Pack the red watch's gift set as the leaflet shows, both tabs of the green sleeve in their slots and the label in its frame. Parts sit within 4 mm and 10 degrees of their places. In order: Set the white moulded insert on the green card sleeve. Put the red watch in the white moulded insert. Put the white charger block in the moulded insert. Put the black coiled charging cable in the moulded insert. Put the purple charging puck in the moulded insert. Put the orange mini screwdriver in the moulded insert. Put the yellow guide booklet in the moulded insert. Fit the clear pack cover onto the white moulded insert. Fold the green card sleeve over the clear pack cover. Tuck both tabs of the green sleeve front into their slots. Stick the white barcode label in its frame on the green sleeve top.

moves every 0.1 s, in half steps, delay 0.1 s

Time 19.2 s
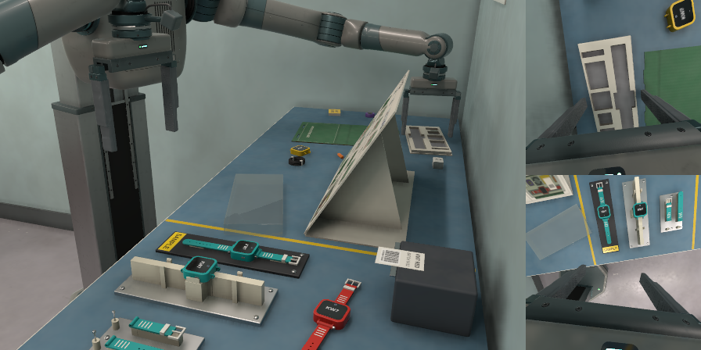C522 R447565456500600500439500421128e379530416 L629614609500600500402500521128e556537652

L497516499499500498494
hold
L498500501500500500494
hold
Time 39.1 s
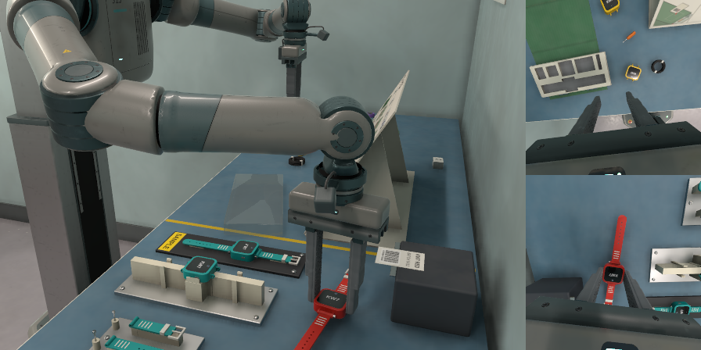C522 R525610398500600500413500549047e440538410 L525587605499600500472500404060e504536685

R499486503
hold
hold
hold
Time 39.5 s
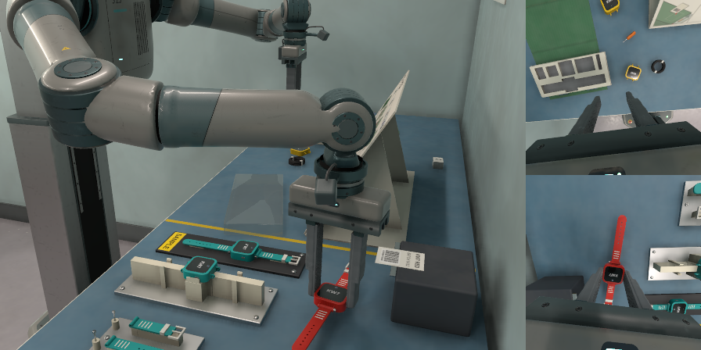C522 R525609398500600500413500549047e440537410 L525587605499600500472500404060e504537685

hold
R492472506500502500500
R485446519500506500500
R464420549500510500500
R442416582500510500500
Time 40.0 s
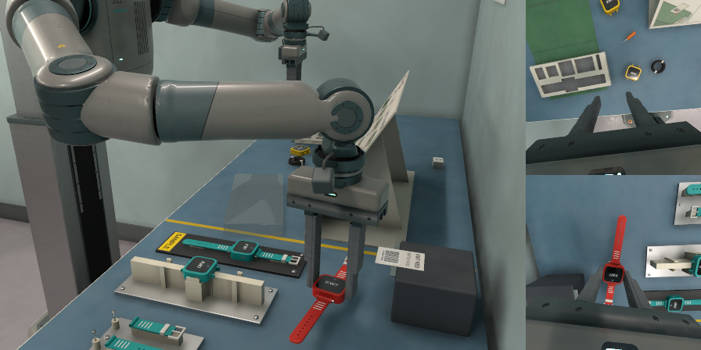C522 R524604400500600500414500551047e439535409 L525587604499600500472500404060e504537685

R426432614500512500500
R421454636503512501500
R424474650503514501500
R434484657504514503500
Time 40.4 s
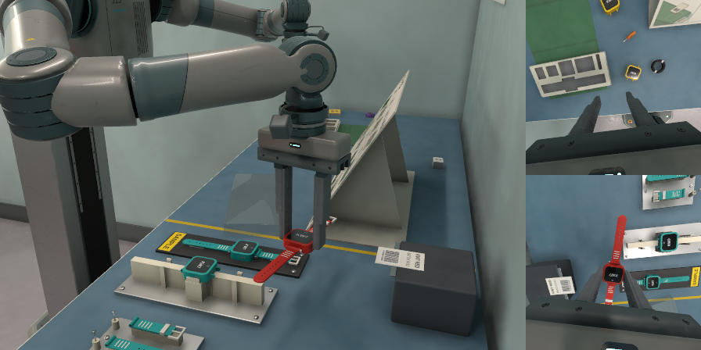C522 R513593417501600499417501556047e430532404 L525587605499600500472500404060e504536685

R447492657504514503500
R460498655504514503500
R473504660501514502500
R487504666501514502500
